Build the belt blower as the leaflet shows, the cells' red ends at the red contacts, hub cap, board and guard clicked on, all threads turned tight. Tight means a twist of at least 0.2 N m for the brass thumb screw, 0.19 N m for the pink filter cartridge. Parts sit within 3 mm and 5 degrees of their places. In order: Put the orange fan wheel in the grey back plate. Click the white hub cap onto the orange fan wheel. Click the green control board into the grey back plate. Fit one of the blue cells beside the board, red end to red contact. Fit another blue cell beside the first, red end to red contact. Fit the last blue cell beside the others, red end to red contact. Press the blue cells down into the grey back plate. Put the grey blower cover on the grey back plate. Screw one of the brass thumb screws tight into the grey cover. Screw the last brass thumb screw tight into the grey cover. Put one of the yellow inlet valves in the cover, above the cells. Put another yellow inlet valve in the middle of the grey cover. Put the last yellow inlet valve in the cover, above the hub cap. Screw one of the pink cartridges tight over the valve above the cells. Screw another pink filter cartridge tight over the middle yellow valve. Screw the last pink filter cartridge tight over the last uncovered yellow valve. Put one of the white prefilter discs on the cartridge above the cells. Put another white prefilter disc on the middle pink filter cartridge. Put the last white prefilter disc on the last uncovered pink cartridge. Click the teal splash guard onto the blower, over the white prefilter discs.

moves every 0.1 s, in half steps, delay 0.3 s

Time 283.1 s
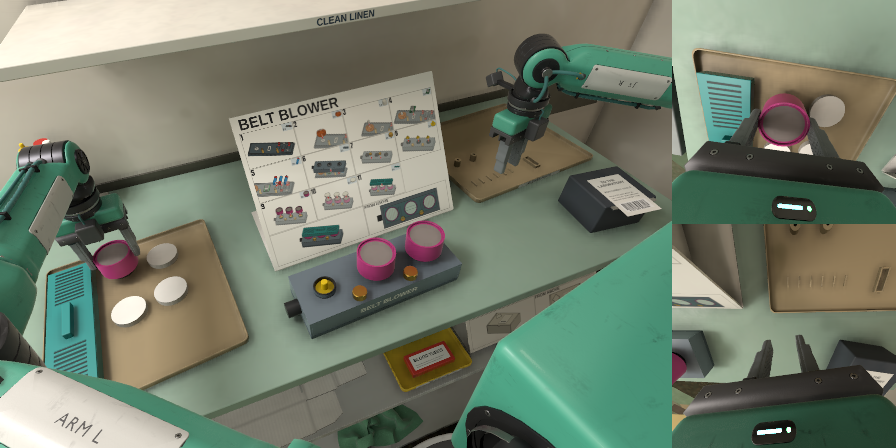C544 R583627418500600500582500557034e673586401 L388642373500600499590501544067e418579286

L623462473501450497500e495474476
L624464475499444498500
L624468475499442498500
L625470474499438498500
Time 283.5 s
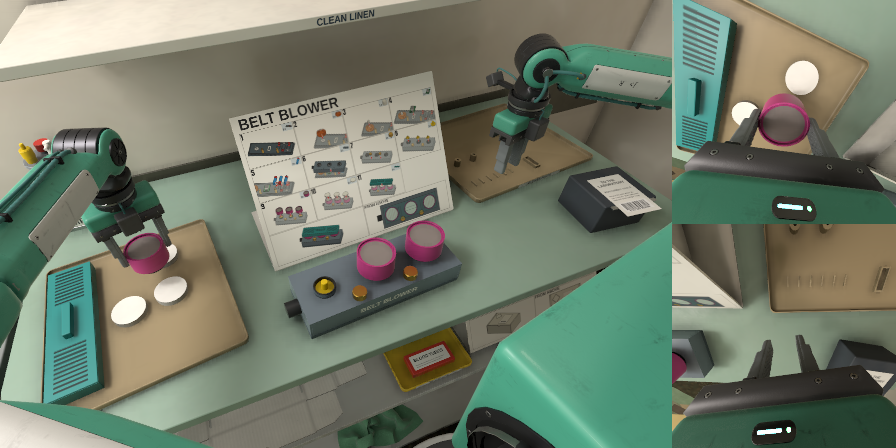C544 R583627417500600500582500557034e673586401 L410634368499600500575501566067e415575276

L624472472499438498500
L625474474500438500500
L627478473500438500500e509480527
L627482473499440498500e511476532
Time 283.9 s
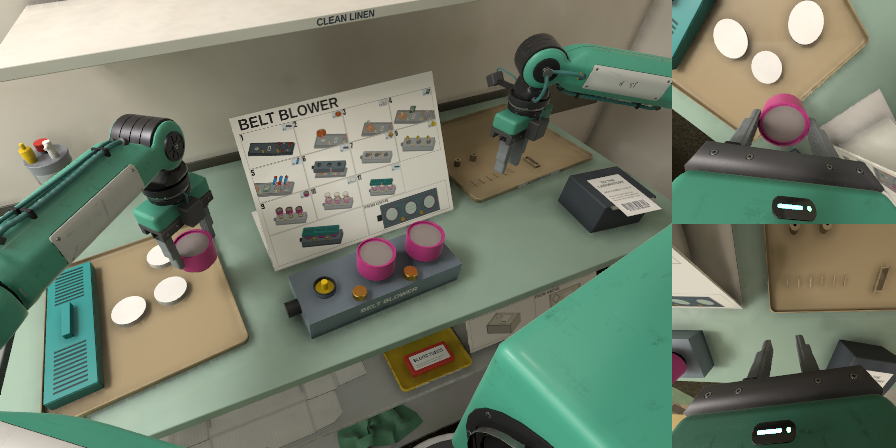C544 R583626418500600500582500557034e673587401 L435627364499600500541500591067e415571273

L627486473501444497500e515478539
L627494473500448500500e518484549
L617504476500456500500e521488556
L603516478499466498500e519494553
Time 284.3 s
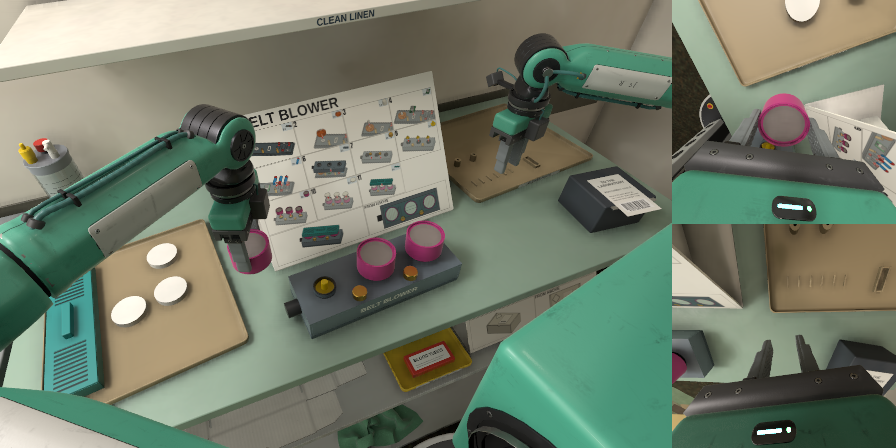C544 R583627417500600500582500557034e673586401 L461624359499600500499500600067e416566277

L574532483501474497500
L546540489502482499500
L521528492
L507510496
